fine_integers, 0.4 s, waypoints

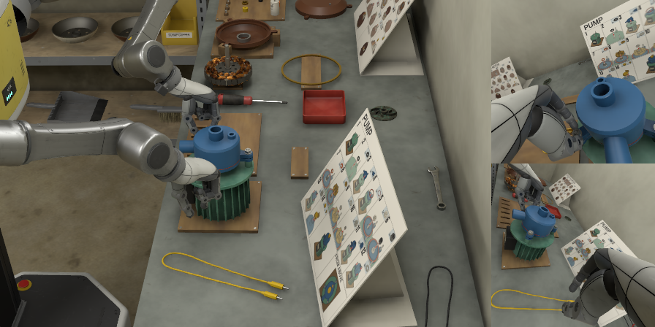R 582 -328 225, 0 0 -100, 71 70 0, 9, tips 16 32 134, 17 69 136, 7 47 81, -11 44 71. L 556 16 172, 4 -13 -99, -91 -42 1, 3, tips 16 -37 133, 18 -65 134, 7 -47 73, -11 -43 65. Base. Camera 798 -1569 1246, -7 80 -59, 100 6 -4
58195,-32823,22492,-12078,-28993,-54,934,1556,3250,13445,1651,6871,13560,713,4737,8055,-1102,4372,7101,55643,1577,17190,25724,-16490,1621,289,1636,-3678,13330,1832,-6465,13373,705,-4707,7319,-1081,-4338,6486,0,0,0

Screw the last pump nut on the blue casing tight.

58189,-32776,22561,-12181,-28975,-44,919,1542,3265,13442,1721,6930,13559,708,4742,8069,-1103,4385,7045,55496,1444,17226,30058,-7838,1789,0,1829,-5982,12475,2002,-4588,12596,710,-4676,7603,-1079,-4366,6735,-22,7,6
